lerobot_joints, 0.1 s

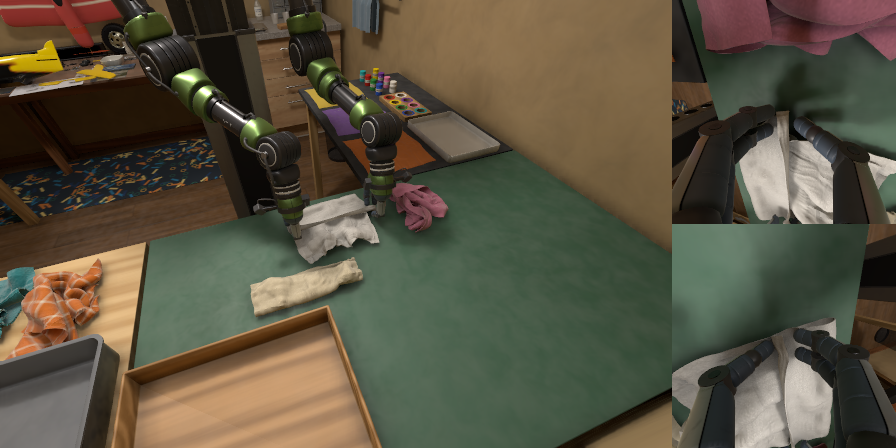R joints -35 24 51 -15 -58 -139, 497 69 26, -31 0 -95, -95 1 31, 22, tips 0 -20 146, 12 19 147, -12 19 147. L joints 12 9 73 10 -61 159, 500 302 26, -30 0 -95, 95 -11 -30, 21, tips 0 20 146, 12 -18 147, -12 -19 147. Torso joints 752. Base. Camera 1090 9 600, -68 21 -70, 33 94 -4
{"right_j1.pos": -34.8, "right_j2.pos": 24.0, "right_j3.pos": 50.9, "right_j4.pos": -15.1, "right_j5.pos": -57.5, "right_j6.pos": -138.6, "right_grip.pos": 17, "right_thumb_x.pos": 0.0, "right_thumb_y.pos": -20.1, "right_thumb_z.pos": 145.8, "right_index_x.pos": 11.5, "right_index_y.pos": 18.7, "right_index_z.pos": 146.6, "right_middle_x.pos": -11.5, "right_middle_y.pos": 19.0, "right_middle_z.pos": 146.9, "left_j1.pos": 11.8, "left_j2.pos": 8.8, "left_j3.pos": 72.7, "left_j4.pos": 9.6, "left_j5.pos": -60.8, "left_j6.pos": 159.1, "left_grip.pos": 17, "left_thumb_x.pos": 0.0, "left_thumb_y.pos": 19.9, "left_thumb_z.pos": 145.8, "left_index_x.pos": 11.5, "left_index_y.pos": -18.3, "left_index_z.pos": 146.7, "left_middle_x.pos": -11.5, "left_middle_y.pos": -18.6, "left_middle_z.pos": 146.6, "t1.pos": 752.4, "forward.pos": 0.0, "left.pos": 0.0, "turn_left.pos": 0.0}

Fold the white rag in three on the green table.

{"right_j1.pos": -34.8, "right_j2.pos": 23.1, "right_j3.pos": 52.8, "right_j4.pos": -14.9, "right_j5.pos": -57.9, "right_j6.pos": -138.8, "right_grip.pos": 17, "right_thumb_x.pos": 0.0, "right_thumb_y.pos": -20.7, "right_thumb_z.pos": 145.4, "right_index_x.pos": 11.5, "right_index_y.pos": 18.4, "right_index_z.pos": 146.4, "right_middle_x.pos": -11.5, "right_middle_y.pos": 18.8, "right_middle_z.pos": 147.0, "left_j1.pos": 11.7, "left_j2.pos": 8.8, "left_j3.pos": 73.2, "left_j4.pos": 9.5, "left_j5.pos": -61.3, "left_j6.pos": 159.2, "left_grip.pos": 17, "left_thumb_x.pos": 0.0, "left_thumb_y.pos": 20.3, "left_thumb_z.pos": 145.3, "left_index_x.pos": 11.5, "left_index_y.pos": -18.2, "left_index_z.pos": 146.6, "left_middle_x.pos": -11.5, "left_middle_y.pos": -18.3, "left_middle_z.pos": 146.4, "t1.pos": 752.4, "forward.pos": -0.1, "left.pos": 0.0, "turn_left.pos": 0.0}
